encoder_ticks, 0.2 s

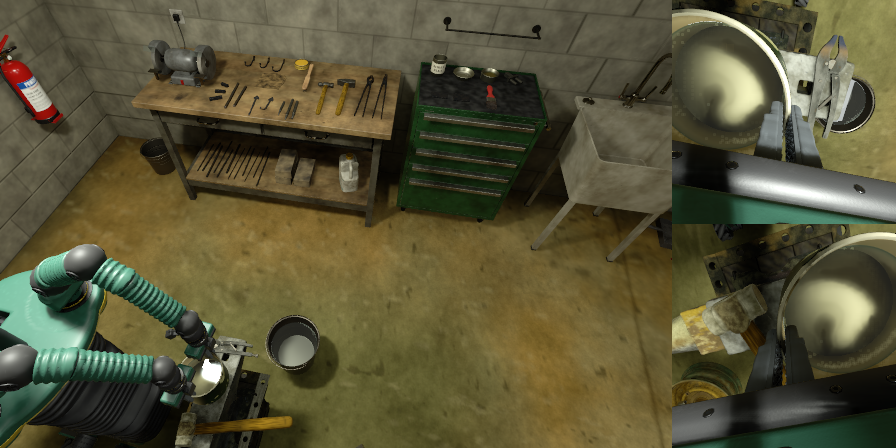R joints -28 52 -2 81 2 47 25, 526 32 160, 0 -1 -100, 0 100 -1, 7. L joints -2 44 2 97 -3 39 5, 526 176 160, -1 0 -100, 0 100 0, 6. Torso joints 653. Base. Camera 1051 -151 1467, -14 60 -79, 97 24 1
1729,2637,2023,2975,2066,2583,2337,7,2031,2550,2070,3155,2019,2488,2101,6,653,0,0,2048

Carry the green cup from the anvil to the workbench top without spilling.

1732,2565,2030,2994,2065,2629,2341,0,2042,2472,2075,3174,2025,2545,2093,0,654,0,0,2048
